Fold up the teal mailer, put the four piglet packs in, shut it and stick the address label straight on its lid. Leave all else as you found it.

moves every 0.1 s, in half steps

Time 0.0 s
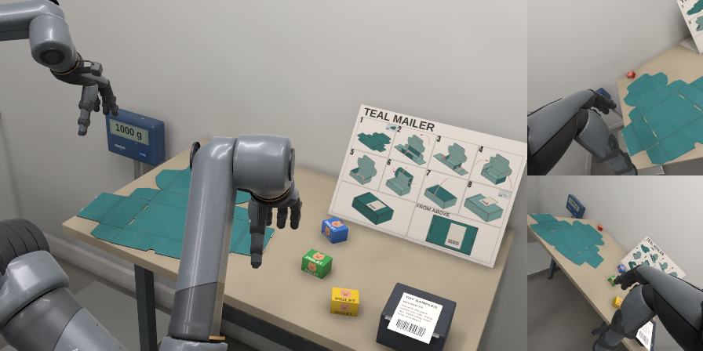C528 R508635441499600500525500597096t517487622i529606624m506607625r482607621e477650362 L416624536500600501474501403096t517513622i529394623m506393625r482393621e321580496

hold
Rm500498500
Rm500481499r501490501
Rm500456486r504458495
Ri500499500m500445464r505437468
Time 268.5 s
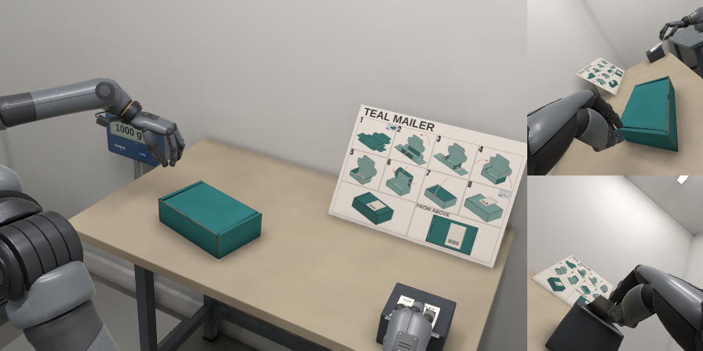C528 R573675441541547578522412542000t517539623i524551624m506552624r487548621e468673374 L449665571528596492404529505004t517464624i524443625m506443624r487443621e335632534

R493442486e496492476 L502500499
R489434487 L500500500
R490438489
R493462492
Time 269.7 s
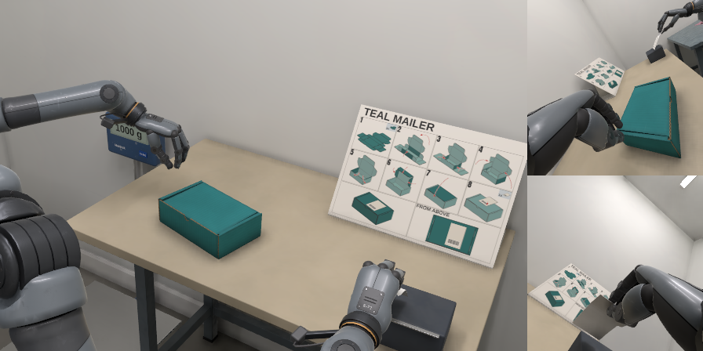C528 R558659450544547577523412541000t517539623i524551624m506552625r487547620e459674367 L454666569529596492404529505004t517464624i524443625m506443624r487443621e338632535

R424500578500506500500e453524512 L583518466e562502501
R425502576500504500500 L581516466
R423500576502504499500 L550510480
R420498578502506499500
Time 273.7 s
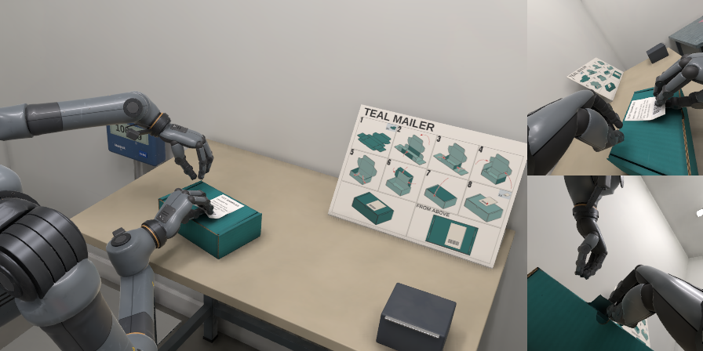C528 R472677535562542566529409531000t517538623i524551624m506551624r487547621e455684408 L468669563528596493404529505004t517463624i524443625m506443624r487443621e350633534

hold
hold
hold
hold
hold
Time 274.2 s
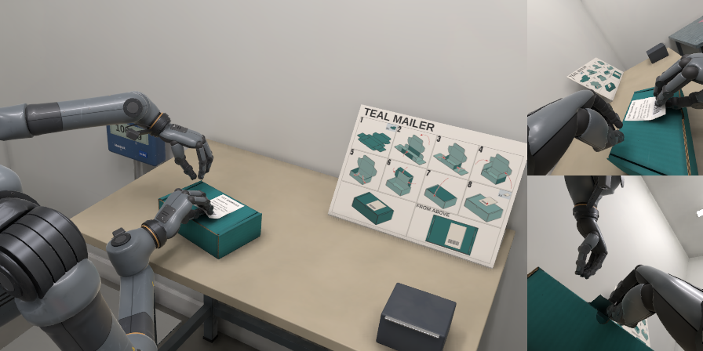C528 R472677535562542566529409531000t517538623i524551624m506551624r487547621e455684408 L468669564528596493404529505004t517463624i524443625m506443624r487443621e350634534

R498500501
hold
hold
hold
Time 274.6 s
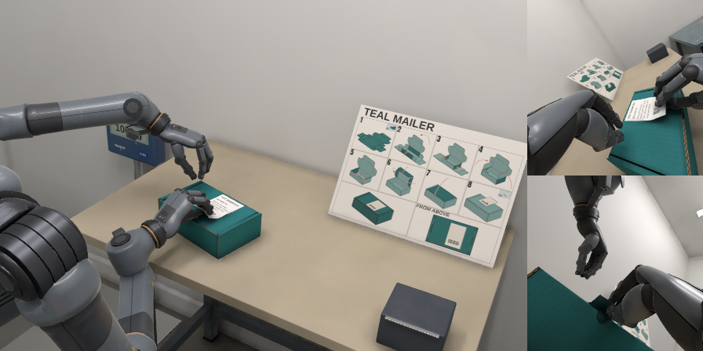C528 R472677535562542566529409531000t517538623i524551624m506551624r487547621e455684408 L468669563528596493404529505004t517463624i524443625m506443624r487443621e350633534

L530502466
Rt502508498m500497499r500498499 L558508432
R501500497 L575516420
L573526431e550510486
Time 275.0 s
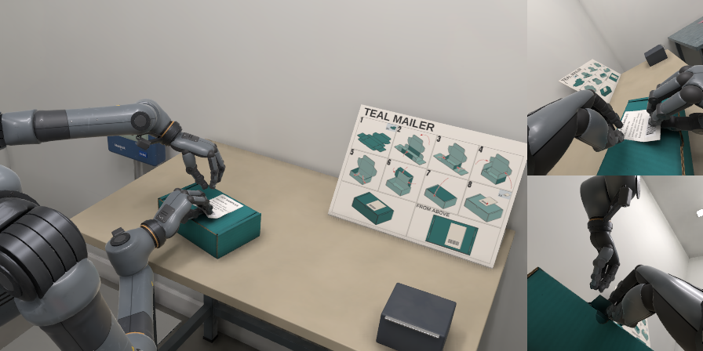C528 R471677535562542566529409531000t517538623i524551624m506551624r487547620e455684408 L476670554528596493404529505004t517463624i524443625m506443624r487443621e356635533

L546538458e534512488
L517544483
L501542497
L497534499t500501500
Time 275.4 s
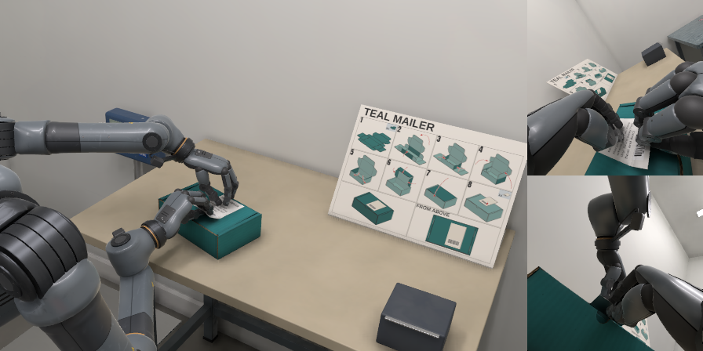C528 R472677535562542566529409531000t517538624i524551624m506551624r487547621e455683408 L485677547529596493404529505002t517462624i524443625m506443624r487443621e361638531

L500534500500500500500
Lt499505501
R501498502 L504528499t498508502
Lt498510503
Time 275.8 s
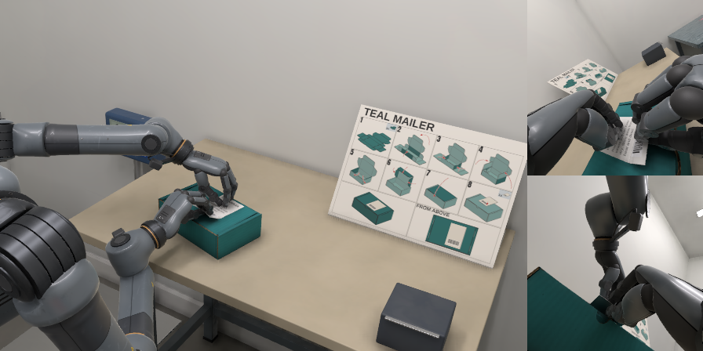C528 R472677535562542566529409531000t518537624i524550624m506550624r487548621e456683408 L484679547530595493405530505000t518456621i524443625m506443624r487443621e361638531

Rt501508498i500497499m500499500r500498499 L501526497t498512503
R501498502t500503500i500499500r500499500 Lt498514504
R501494502t500499500i500501500m500501500r500501500 Lt498515504
R503492501t500499500i500501500r500501500 Lt498516504
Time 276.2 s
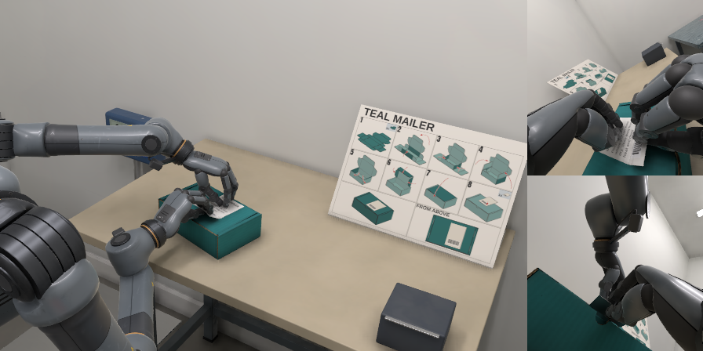C528 R472677535562542566529409531000t517536624i524551625m506551625r487548621e455683408 L484678547530595493405530505000t517457621i524443625m506443624r487443621e361638531

R503494501t500498499i500502500m500503500r500502500 Lt498517504
R502494499t500499499i500503500m500503500r500503500 Lt498518505
R500492500t500496499i501508500m500508500r499508500 L498528501t499519505
R500492500t499494499i501511500m500511500r499509499 Lt499520505
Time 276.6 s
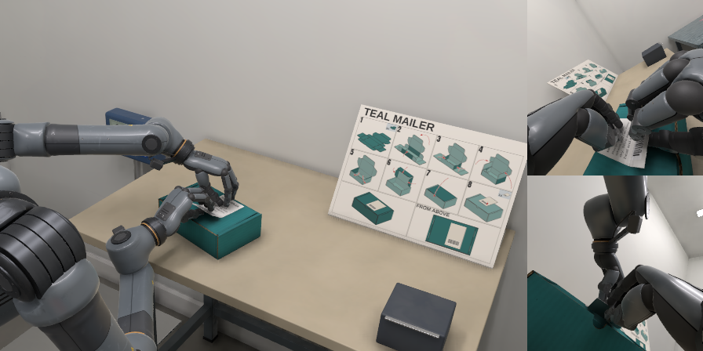C528 R472675535562542566529409531008t518530624i524554624m506555624r487552621e455684408 L485678547530595493405531505000t517459622i524443625m506443624r487443621e361638531

R500492500r499508500 Lt499520504
Rt499498498r499509501 Lt498521504
Ri500502500 Lt498522504
Rt498502498 Lt498523504
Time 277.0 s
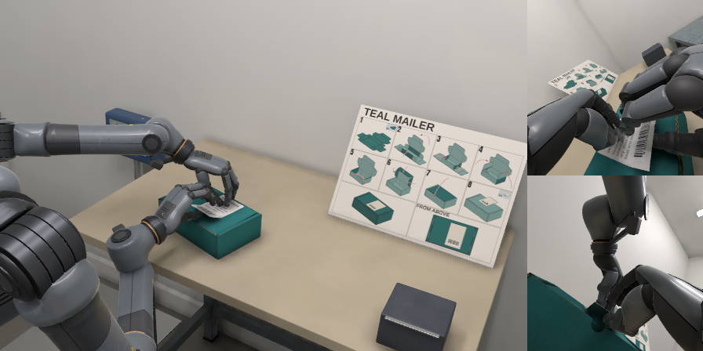C528 R472675535562542566529409531024t518523623i525563624m506564625r486563621e455684408 L485678547530595493405531505000t518459623i524443625m506443624r487443621e361638531

Rt498503499 Lt498524504
R500498500t498504499
Rt498505500 Lt498525503
hold
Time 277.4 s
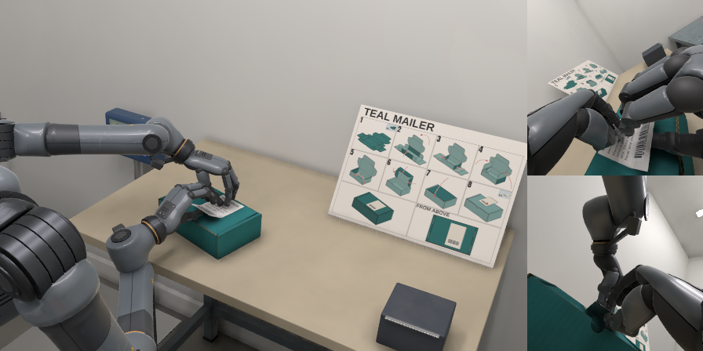C528 R472674535562542566529409531023t517525623i525563624m506564625r486564621e455684408 L485678547530595493405531505000t517460623i524443625m506443624r487443621e361638531

Rt499504500 Lt498526503
R502500499
Lt497527504
hold
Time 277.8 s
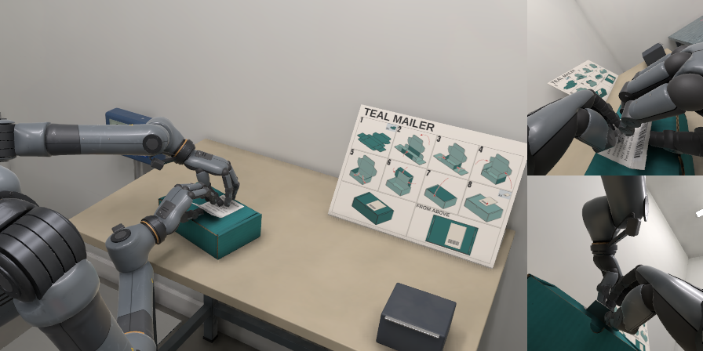C528 R472674535562542566529409531020t516528623i525563624m506564625r486564621e455684408 L485678547530595493405531505001t517461622i524443625m506443624r487443621e362638531

hold
Lt498527503
hold
Lt498527503
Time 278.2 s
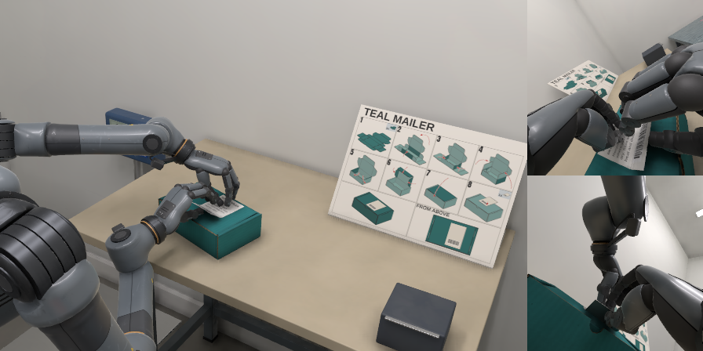C528 R472674535562542566529409531019t516528623i525563624m506564625r486564621e455684408 L485678546531595493405531506002t517461623i524443625m506443624r487443621e362638531

Rt500501500
Lt498528503
hold
Rt501501500
